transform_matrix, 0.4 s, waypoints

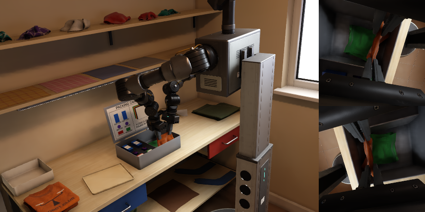R 417 70 893, 4 22 -97, 99 -12 2, 9. L 428 153 892, -1 -19 -98, -99 12 -2, 4. Base. Camera -684 1385 1746, 62 -70 -36, -77 -64 -7
right matrix: 0.116 0.992 0.043 0.417 0.968 -0.123 0.220 0.070 0.224 0.016 -0.974 0.893; gripper: 0.009
left matrix: -0.124 -0.992 -0.006 0.428 -0.974 0.123 -0.192 0.153 0.191 -0.018 -0.981 0.892; gripper: 0.004
base: 0.000 0.000 0.000

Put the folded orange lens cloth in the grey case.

right matrix: 0.097 0.988 0.123 0.467 0.970 -0.122 0.212 0.061 0.225 0.098 -0.969 0.849; gripper: 0.005
left matrix: -0.140 -0.988 0.072 0.478 -0.972 0.123 -0.202 0.146 0.190 -0.098 -0.977 0.849; gripper: 0.006
base: 0.000 0.000 0.001
